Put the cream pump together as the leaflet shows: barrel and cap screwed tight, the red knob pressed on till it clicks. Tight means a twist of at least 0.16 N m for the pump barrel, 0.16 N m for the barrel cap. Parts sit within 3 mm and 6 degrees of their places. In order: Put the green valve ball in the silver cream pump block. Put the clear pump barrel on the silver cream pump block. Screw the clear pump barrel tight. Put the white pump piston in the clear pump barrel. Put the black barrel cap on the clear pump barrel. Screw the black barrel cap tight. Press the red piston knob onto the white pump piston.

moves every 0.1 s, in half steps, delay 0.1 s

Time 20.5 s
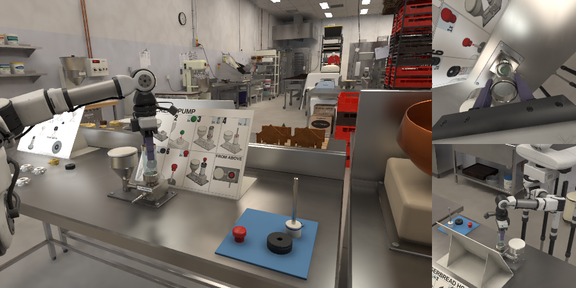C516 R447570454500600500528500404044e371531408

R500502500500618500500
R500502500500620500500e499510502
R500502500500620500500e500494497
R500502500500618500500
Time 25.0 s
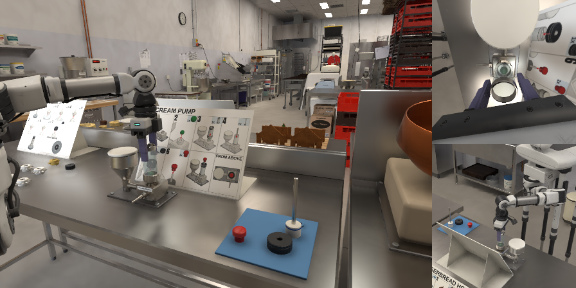C516 R447570454500600500518500598055e371520404

R500502500500500500494
hold
R500500500
hold
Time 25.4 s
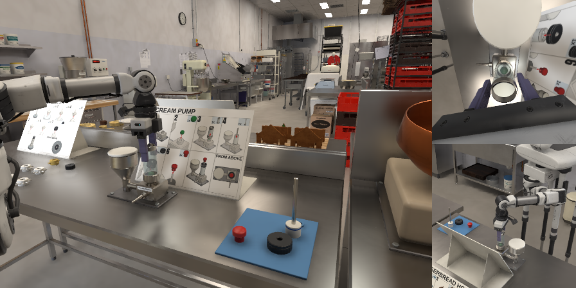C516 R447571454500600500517500598054e371519404

R500500500500502500494
hold
R500500500500500500494
hold
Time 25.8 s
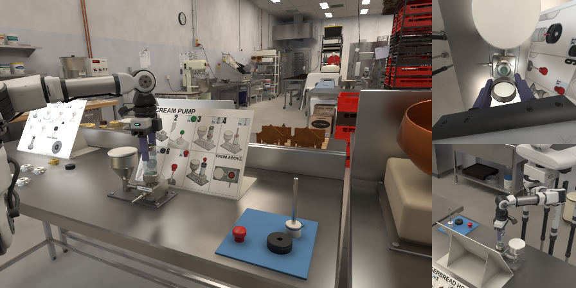C516 R447571454500600500518500598045e371519404

R500500500500508500500
R500500500500546500500
R500500500500588500500
R500500500500612500500e498536513
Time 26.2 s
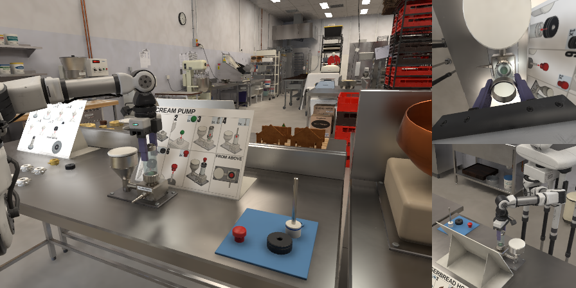C516 R447571454500600500537500593045e371520404

R500500500500618500500
R500500500500618500500
R500500500500618500500
R500500500500618500500
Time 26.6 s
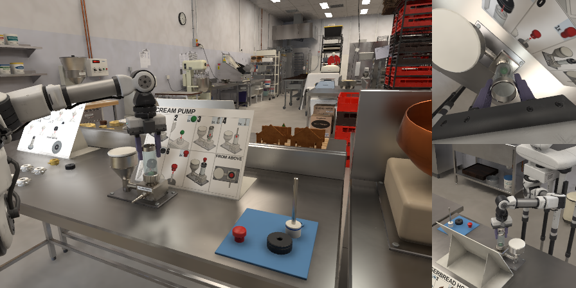C516 R447571454500600500593500536045e371527406

R500500500500620500500
R500500500500618500500e500500500
R500500500500618500500
R500500500500618500500
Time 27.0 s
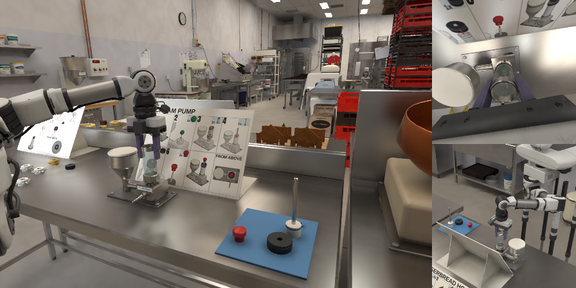C516 R447571454500600500590500456045e371530408

R500500500500620500500e500500500
R500500500500620500500e500490497
R500500500500618500500
R500500500500618500500
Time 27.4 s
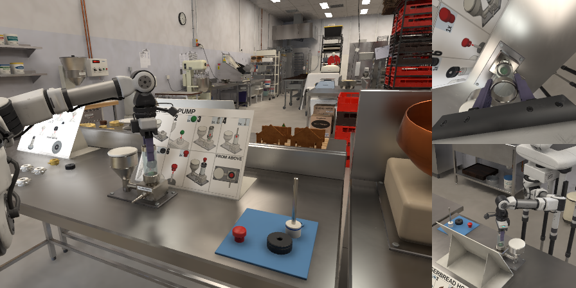C516 R447571454500600500528500404045e371530408

R500500500500618500500e500494497
R500500500500618500500
R500500500500618500500
R500500500500620500500e498498499
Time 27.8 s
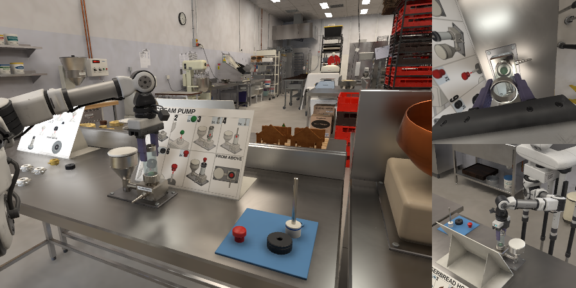C516 R447571454500600500448500414045e371530408

R500500500500620500500e498488496
R500500500500618500500
R500500500500618500500e499508502
R500500500500618500500e500492497
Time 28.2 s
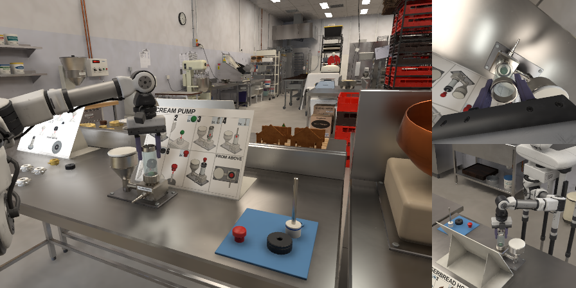C516 R447571454500600500402500480045e371530408

R500500500500610500514
R500500500500572500510
R500500500500530500500
R500500500500506500500
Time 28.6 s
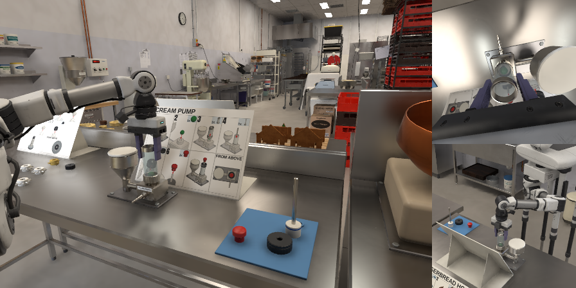C516 R447571454500600500409500542058e371531408

R500500500500492500500
R500500500500454500500
R500500500500412500500
R500500500500388500500e500470490
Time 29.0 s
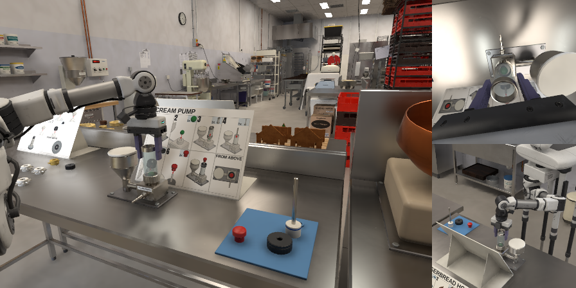C516 R447571454500600500403500524055e371530408

R500500500500382500500
R500500500500380500500
R500500500501380498500
R500500500501382498500
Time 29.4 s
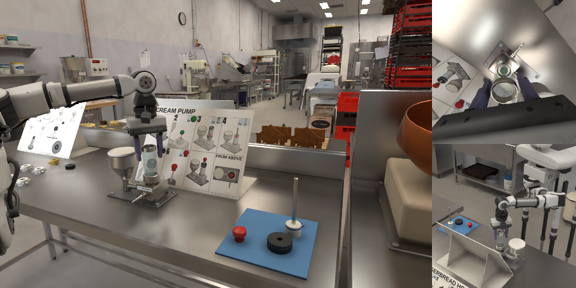C516 R447571454500600500417500445055e371524406

R498500499500382500500
R500500500500382500500e501494498
R500500500500382500500
R502500501498382499500e498512503
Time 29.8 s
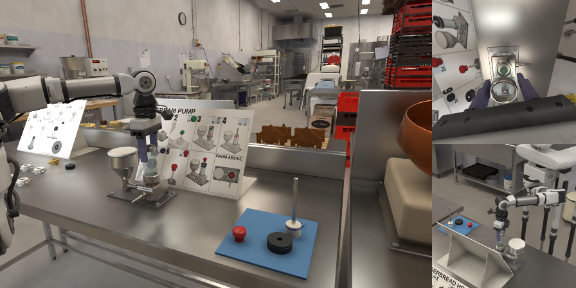C516 R447571454500600500484500401055e371520404

R500498500500382500500
R500500500500382500500e498500499
R500500500500382500500e497504500
R500502500500382500500
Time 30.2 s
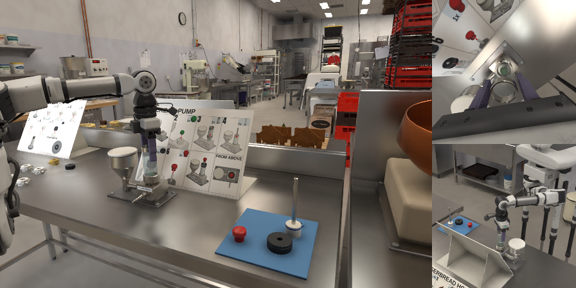C516 R447571454500600500562500422055e371520404

R500500500500382500500e500500500
R500498500502380501500e500502500
R500500500500380500500
R500500500500382500500e500500500
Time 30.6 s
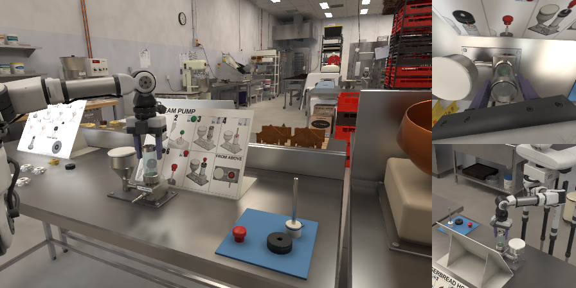C516 R447571454500600500600500493055e371521404

R500500500500382500500e500498500
R500502500500382500500e498508503
R500500500500382500500e499504502
R500500500500382500500
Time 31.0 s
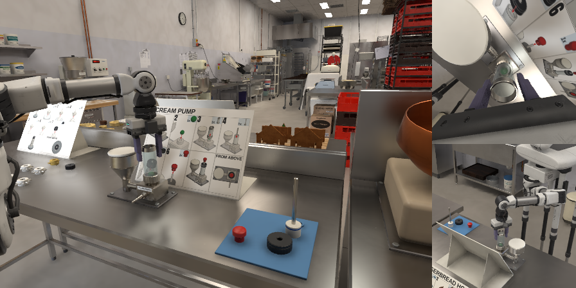C516 R447571454500600500573500569055e371520404

R500500500500388500500e499506502
R500498500500428500500
R500502500500470500500
hold
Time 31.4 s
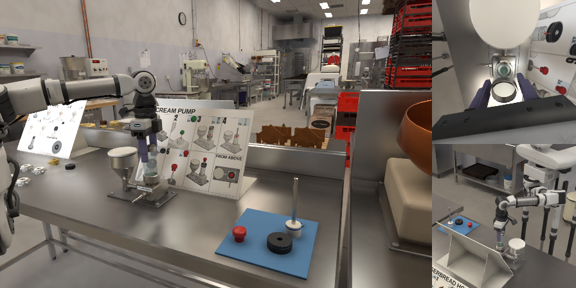C516 R447571454501600500519500598055e371521405

hold
hold
R500500500500500500494
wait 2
R500500500500500500494
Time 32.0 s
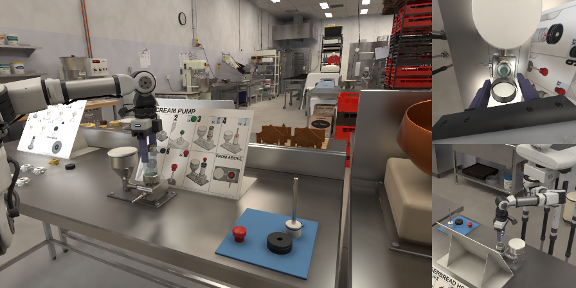C516 R447571454500600500518500598052e371521404

R500500500500500500494
R500500500500500500494
hold
hold
R500500500500526500494e499512504
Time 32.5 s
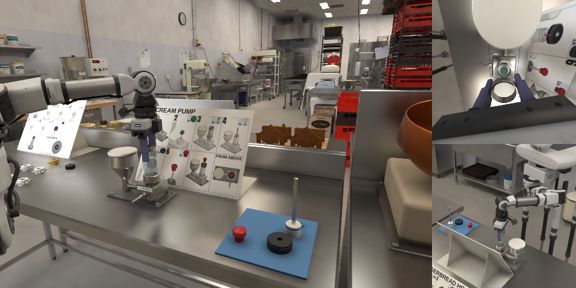C516 R447571454500600500518500598044e371521404

R500500500500570500500
R500500500500604500500
R500500500500616500500
R500500500500618500500
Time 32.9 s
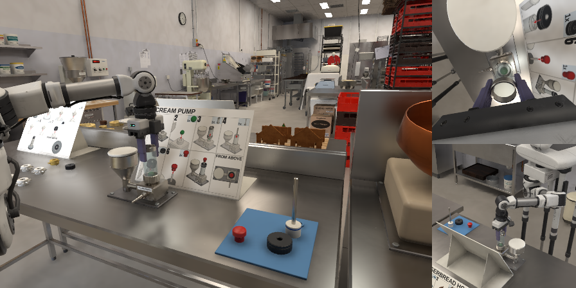C516 R447571454500600500555500583044e371524406

R500500500500618500500
R500500500500618500500
R500500500500618500500
R500500500500618500500e502500501
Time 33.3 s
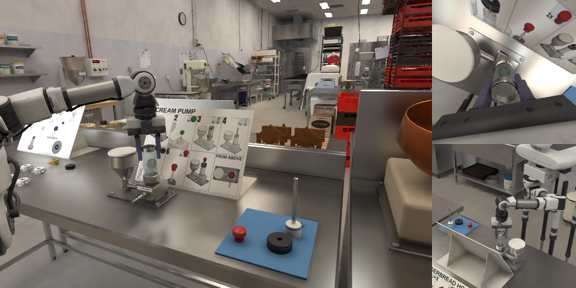C516 R447571454500600500599500516044e370529407

R500500500500620500500
R500500500500620500500
R500500500500618500500e500500500
R500500500500618500500e500490497
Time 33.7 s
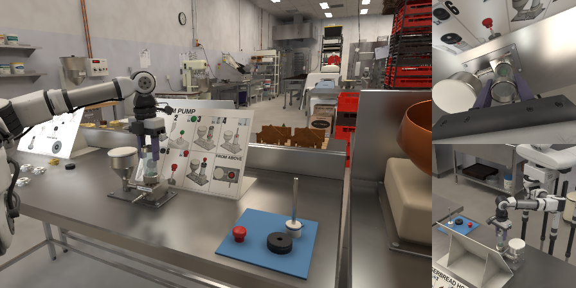C516 R447572454500600500578500438044e371531408

R500500500500618500500
R500500500500618500500e500502500
R500500500500618500500e500492497
R500500500500620500500
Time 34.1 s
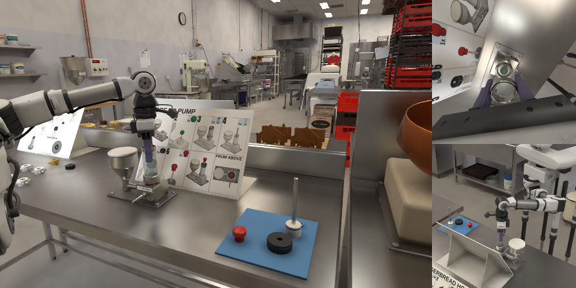C516 R447572454500600500508500400044e371531408

R500500500500620500500
R500500500500618500500e500500500
R500500500500618500500e500492497
R500500500500618500500
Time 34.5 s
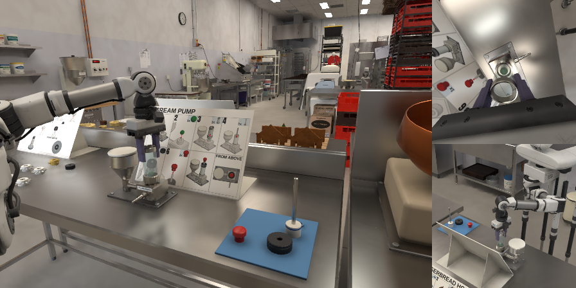C516 R447572454500600500432500427044e371531408

R500500500500618500500e500502500
R500500500500618500500e498490496
R500500500500620500500
R500500500500594500514
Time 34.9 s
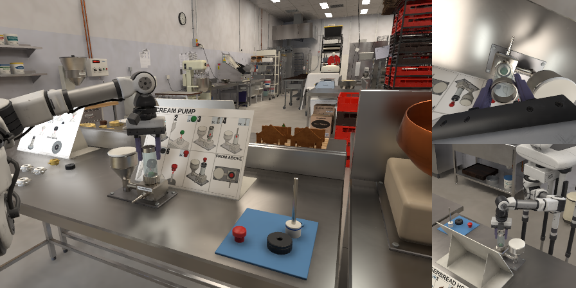C516 R447572454500600500400500501044e371530408

R500500500500550500511
hold
hold
hold
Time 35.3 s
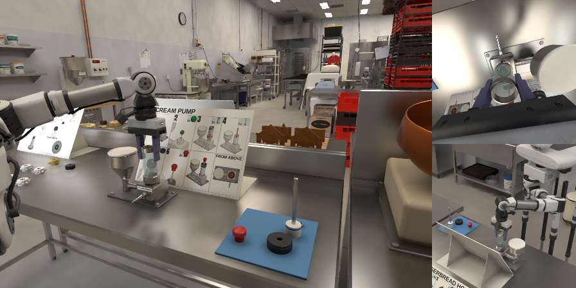C516 R447572454500600500410500543053e371532408

hold
R500500500500476500500
R500500500500432500500
R500500500500396500500
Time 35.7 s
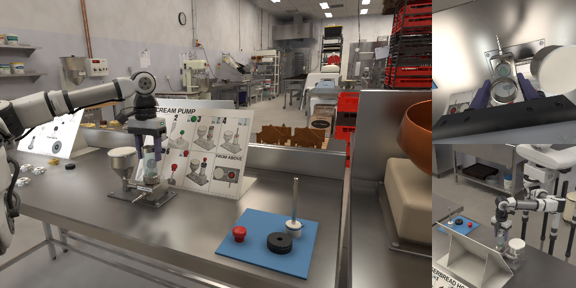C516 R447572454500600500407500538055e371531408

R500500500501382498500
R500498500501382498500
R500500500500382500500e501468488
R500500500500382500500
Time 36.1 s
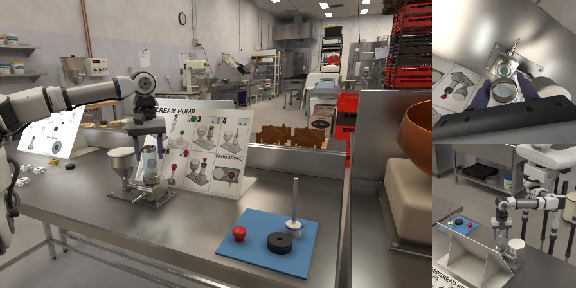C516 R447572454500600500407500463055e370527406

R500500500500382500500
R500498500498382499500
R500500500500380500500e501494498
R500500500500382500500
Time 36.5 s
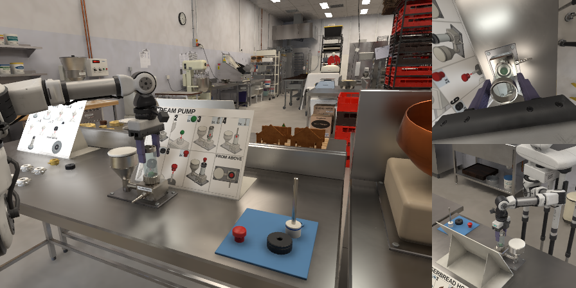C516 R447572454500600500464500407055e371521404

R500502500500382500500e498500499
R500498500501382498500e497504500
R500500500500382500500
R500500500500382500500e500500500
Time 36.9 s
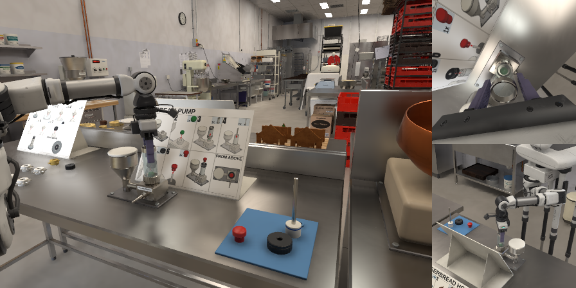C516 R447572454500600500545500411055e371521404

R500500500500382500500e500500500
R500500500500382500500e499506502
R500500500500380500500e499506502
R500500500500380500500
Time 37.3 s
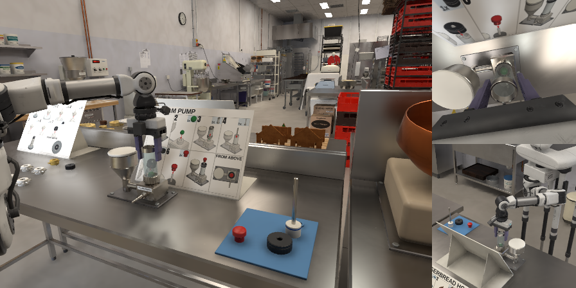C516 R447572454500600500596500472055e371521404

R500500500500382500500e499504502
R500498500500382500500e499502502
R500502500500382500500
R500500500500382500500e500500500
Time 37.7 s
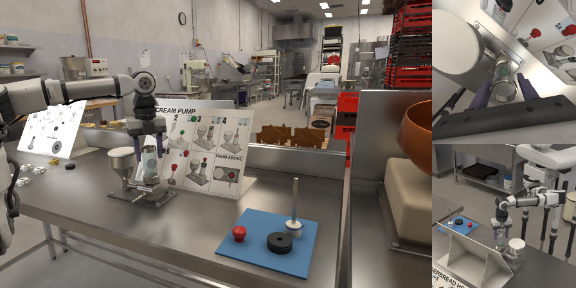C516 R447572454501600500585500552055e371521405

R500500500500382500500
R500500500500406500500
R500500500500450500500e502492497
hold
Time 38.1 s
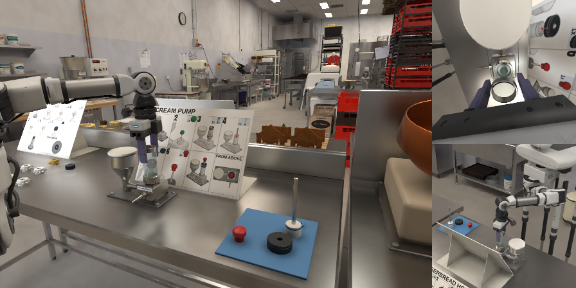C516 R447572454500600500524500597055e371519404

hold
R500500500500500500494
R500500500
hold
hold
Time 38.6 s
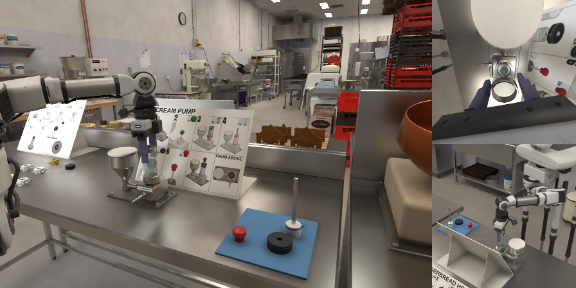C516 R447572454501600500518500598055e371520404

R500500500500500500494
hold
R500500500500500500494
hold
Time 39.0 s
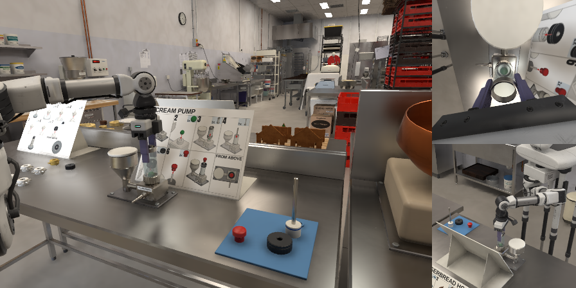C516 R447572454501600500518500598045e371520404

R500500500500500500494
hold
R500500500500526500500
R500500500500570500500
R500500500500604500500
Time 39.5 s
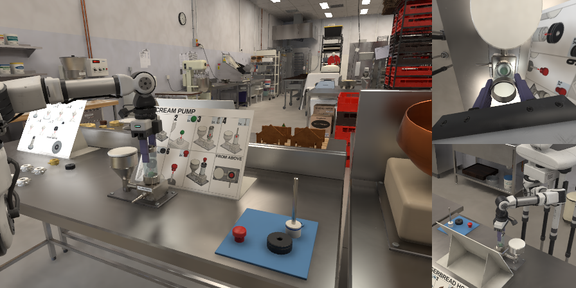C516 R447572454501600500523500597044e371520404

R500500500500616500500
R500500500502618501500
R500500500502618501500
R500500500502618501500
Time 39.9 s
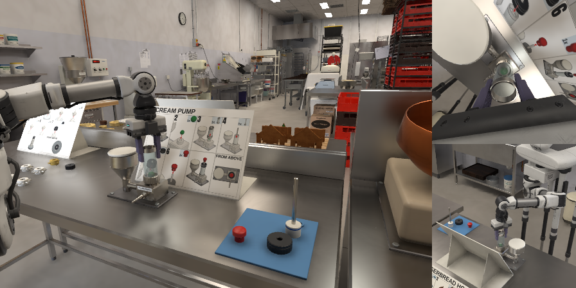C516 R447572454501600500584500554044e370525406

R500500500500618500500
R500500500500618500500
R500500500500620500500
R500500500500620500500e500498500
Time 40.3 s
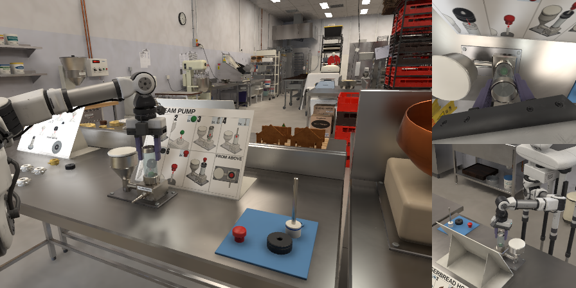C516 R447572454500600500597500475044e370530407

R500500500500618500500
R500500500500618500500
R500500500500618500500e500494497
R500500500500618500500
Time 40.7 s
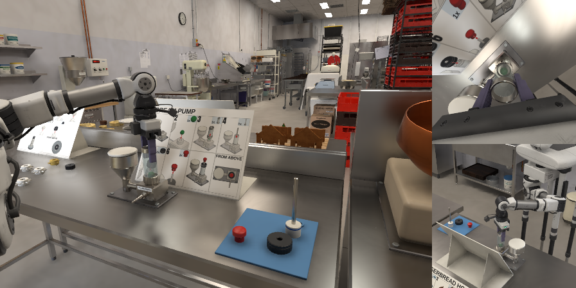C516 R447572454500600500547500412044e371532408

R500500500500618500500
R500500500500620500500e499506502
R500500500500620500500e498488496
R500500500500608500500
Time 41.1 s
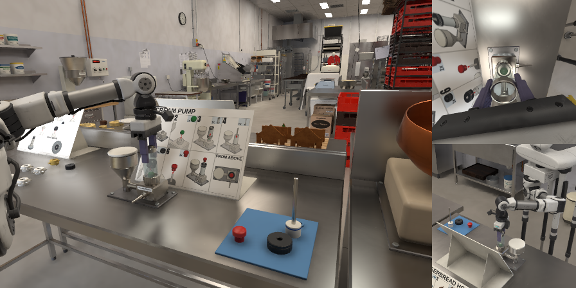C516 R447572454500600500467500406044e371532408

R500500500500592500500
R500500500500574500500
R500500500500560500500e502502501
R500500500500540500500e500490497
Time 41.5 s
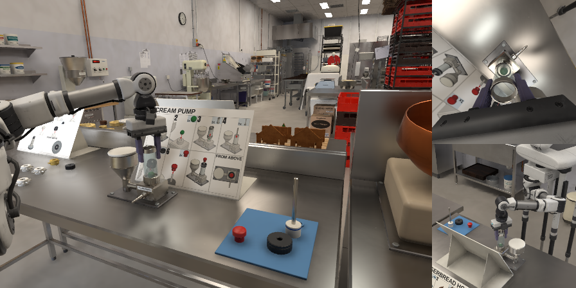C516 R447572454500600500416500446044e371532408

R500500500500522500500
hold
hold
R501500498500504500514
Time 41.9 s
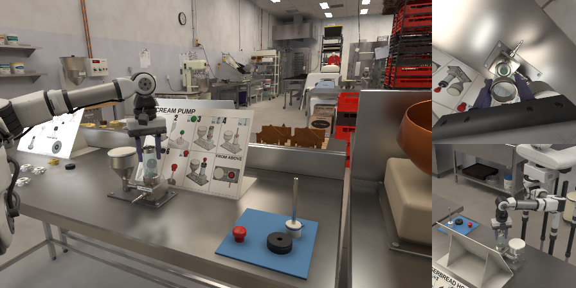C516 R447572455500600500408500460045e370531408

R501500498500504500513
hold
hold
hold
hold
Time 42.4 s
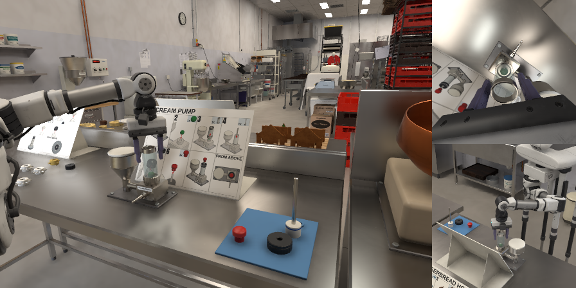C516 R447572454500600500408500461058e370531408

hold
hold
R500482500
R500462500
R503434500
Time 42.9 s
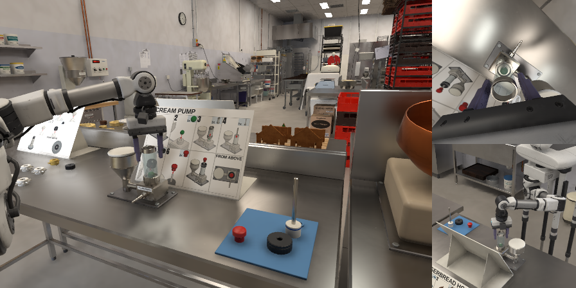C516 R447570454500600500408500462058e371530408

R509420494501496498500
R537424480506484495500
R563444464511474491494
R579468458515468489500
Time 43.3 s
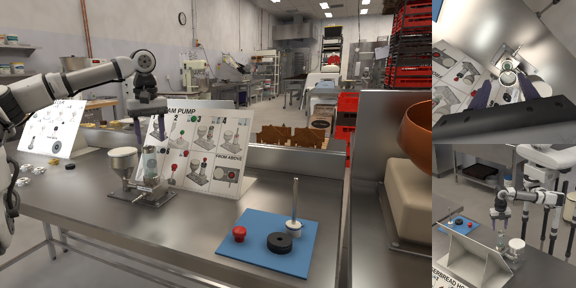C516 R452556452502600503410504456058e373523407

R580484457515466486500
R579494458514466483500
R575498460514466483494e521492505
R575498460513464482500e528508515
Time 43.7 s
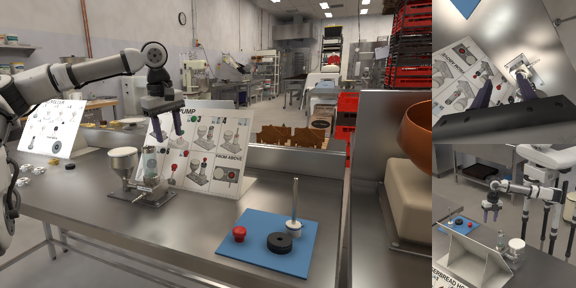C516 R468553443510598515424517437047e378518407

R576500459508464481494e533506516
R577502457504464481500e540504516
R576502456501464481494e548514522
R577502454496462482500e557514523
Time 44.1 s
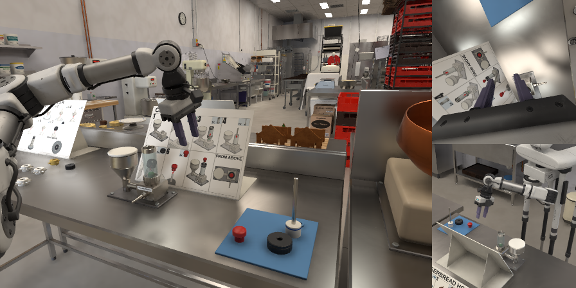C516 R483553435517596524445529421036e384518409

R576502456493462483494
R574502455489462485500
R574502452486464485500
R576504451486464485500e570514516
